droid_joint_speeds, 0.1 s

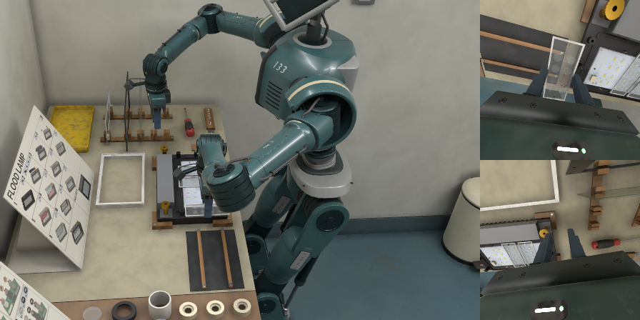R joints 80 53 -95 105 80 -79 46, 442 -242 143, 0 0 -100, 13 -99 0, 30. L joints 81 43 -111 129 -114 74 91, 305 143 103, 1 1 -100, 1 -100 -1, 49. Torso joints 454. Base. Camera 428 1299 1124, -14 -79 -59, -99 13 7

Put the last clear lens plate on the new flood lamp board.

[0.00, -0.29, -0.04, -0.16, -0.01, 0.02, -0.69, 0.73, -0.03, -0.83, 0.24, -0.39, 0.24, 0.20, 0.38, 0.67, -0.008, 0.000, 0.000, 0.00]
